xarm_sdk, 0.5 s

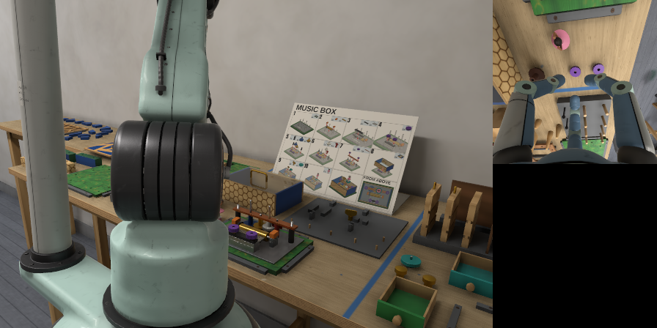R 397 381 84, 0 -1 -100, -82 57 -1, 36, tips 0 -26 147, 22 13 146, -22 13 147. Base. Camera -289 -337 466, 75 59 -30, 62 -78 1
arm.set_servo_cartesian([397.1, 380.5, 83.7, -179.6, -0.5, -124.7])
arm.set_gripper_position(213)
arm.move_thumb(0.0, -26.1, 146.7)
arm.move_index(22.3, 12.7, 146.4)
arm.move_middle(-22.4, 12.8, 146.5)
base.move(0.0, 0.0, 0.0)

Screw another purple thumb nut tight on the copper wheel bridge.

arm.set_servo_cartesian([397.2, 381.1, 73.6, -179.6, -0.4, -124.8])
arm.set_gripper_position(214)
arm.move_thumb(0.0, -25.8, 146.9)
arm.move_index(21.7, 12.7, 145.8)
arm.move_middle(-22.3, 12.6, 146.6)
base.move(0.1, 0.1, 0.0)
